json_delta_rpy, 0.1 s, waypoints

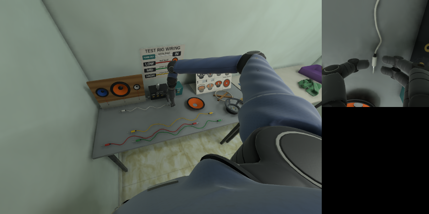R 741 -421 31, 2 -3 -100, 99 -17 3, 28, tips 0 -26 159, 15 25 160, -15 24 160. Base. Head -25 48. Camera 129 -41 767, 61 -28 -74, -42 -91 0

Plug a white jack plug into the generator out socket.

{"arm": {"position": {"x": -0.4, "y": -1.8, "z": -0.1}, "rotation": {"roll": -0.1, "pitch": 0.0, "yaw": -1.5}, "thumb": {"thumb_x": 0.0, "thumb_y": 0.0, "thumb_z": -0.4}, "index": {"index_x": 0.0, "index_y": 0.1, "index_z": 0.0}, "middle": {"middle_x": 0.0, "middle_y": 0.2, "middle_z": 0.1}}, "head": {"pan": 0.1, "tilt": 0.0}}
